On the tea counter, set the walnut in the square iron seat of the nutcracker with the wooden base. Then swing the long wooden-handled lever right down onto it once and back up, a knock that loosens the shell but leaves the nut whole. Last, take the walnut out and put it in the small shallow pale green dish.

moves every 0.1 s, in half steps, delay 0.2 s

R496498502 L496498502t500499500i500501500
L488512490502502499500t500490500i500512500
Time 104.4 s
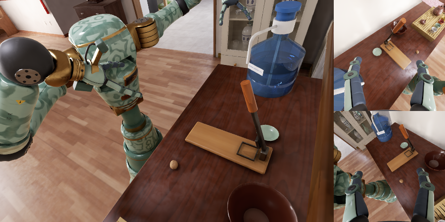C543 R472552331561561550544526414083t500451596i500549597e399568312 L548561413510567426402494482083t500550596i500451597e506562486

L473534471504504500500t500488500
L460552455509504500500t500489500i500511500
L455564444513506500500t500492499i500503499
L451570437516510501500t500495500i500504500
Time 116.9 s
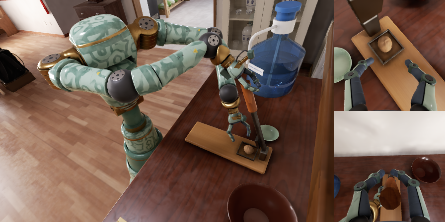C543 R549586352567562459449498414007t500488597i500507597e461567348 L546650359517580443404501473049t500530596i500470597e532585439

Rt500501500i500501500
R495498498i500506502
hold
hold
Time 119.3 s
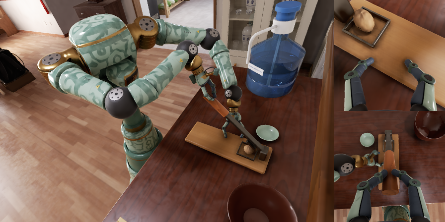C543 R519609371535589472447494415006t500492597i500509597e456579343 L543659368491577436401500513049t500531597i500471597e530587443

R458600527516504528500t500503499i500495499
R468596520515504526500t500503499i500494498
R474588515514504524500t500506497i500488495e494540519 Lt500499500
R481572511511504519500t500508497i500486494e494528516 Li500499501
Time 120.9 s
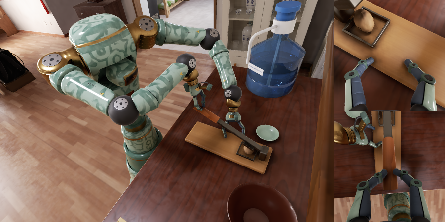C543 R516615374529593476447494416008t500492596i500511597e456582344 L543659368492577436401500513049t500530596i500470597e530587443

R550428465485496474500
R555434462487496473500t500508496i500486493
R558440459488496475500t500509496i500485493
R559446458488496475500t500509495i500484492e511466508
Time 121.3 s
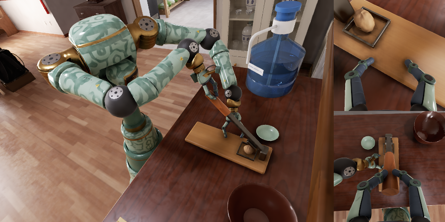C543 R526601367545584468448495415005t500493596i500509597e457575343 L543659368492577436401500513049t500530596i500471597e530587443

R557456461489498477500t500510495e510470511 Li500498501
R551464464489498478500
R540474472491498482500t500509496i500487494
R528482480494498487500t500507497i500489495 Li500497500
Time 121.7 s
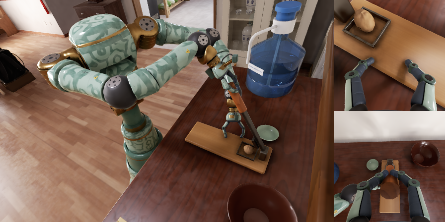C543 R541589357560570462449497414000t500494595i500505595e459568345 L543659368492577436401500513049t500531596i500471597e531587443

R513488489t500506498i500492497
R501494497t500504499i500495498 Lt500498499
R496498502499500498500t500503499i500497499 Lt500497500
Rt500502499i500498499 Lt500497500i500496501
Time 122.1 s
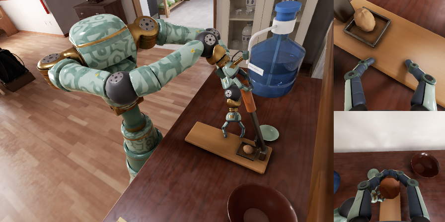C543 R545587354564566460449498414000t500494596i500504596e460567346 L543659368491577436401500513049t500531596i500471596e530587443

Rt500501499i500499499
R496498502i500499499 L497502499
R501496497498500496500t500495500i500505500 L499492494503496501500t500496500
R505492493497500495500t500485501i500516501 L501480488506490499500i500495501
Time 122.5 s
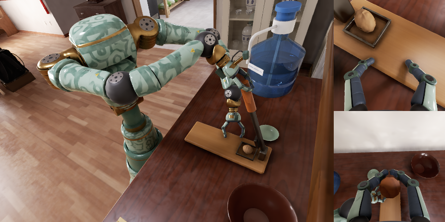C543 R546587354564565460449498414002t500493596i500506596e460567346 L543659368491577437401500513048t500531596i500472596e530587443

R500478496t500478501i500523501 L502470481506482499500t500500501i500498500
R490460503t500481500i500520500 L502466477506474499500t500502500i500501499
R481444507499498498500 L502474477504470498500i500502499
R476434510498498496500 L502482481499468498500i500502500
